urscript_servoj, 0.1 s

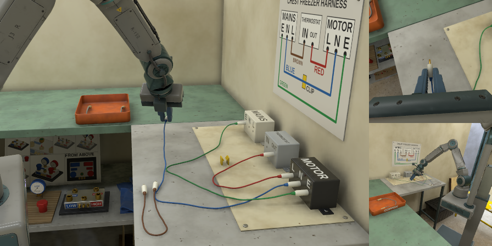R joints 22 32 42 114 14 17 -62, 568 195 95, 29 48 -83, 86 -51 0, 10. Torso joints 498. Camera 206 -810 444, 36 87 -33, 92 -39 0
servoj([0.3873, 0.5614, 0.7325, 1.9947, 0.2430, 0.3032, -1.0737])
rq_move(231)
set_torso([0.498])

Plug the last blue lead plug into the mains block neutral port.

servoj([0.2466, 0.5505, 0.5817, 1.9444, 0.2631, 0.2462, -0.9179])
rq_move(255)
